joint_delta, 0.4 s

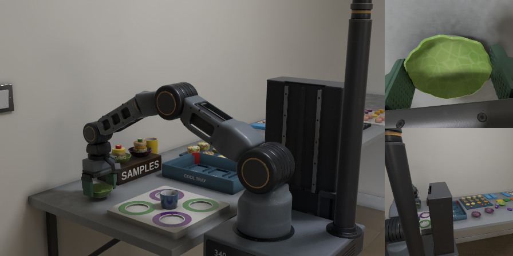R joints 87 57 62 0 60 2, 95 -593 33, 1 0 -100, 100 2 1, 86. Torso joints 511. Base. Camera 1138 629 609, -76 -61 -23, -63 78 1

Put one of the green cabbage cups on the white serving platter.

R498420542500538502499 B500500500
